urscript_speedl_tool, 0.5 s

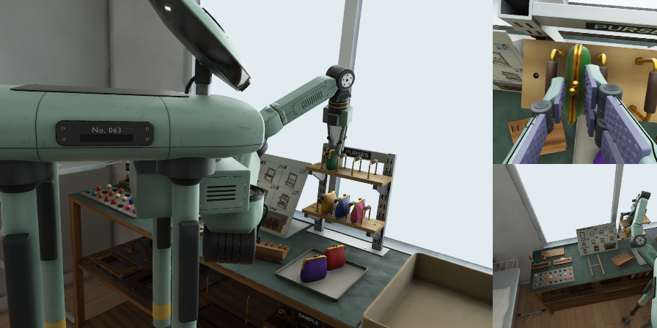R 322 219 1278, 12 95 29, 84 6 -54, 18. Base. Camera 1354, 1 23 97, 100 -6 0

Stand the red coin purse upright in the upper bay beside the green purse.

speedl(in_tool([0.008, 0.011, -0.055, -0.01, 0.00, 0.01]), a=5)
rq_move(216)
set_base([0.000, 0.000, 0.000])
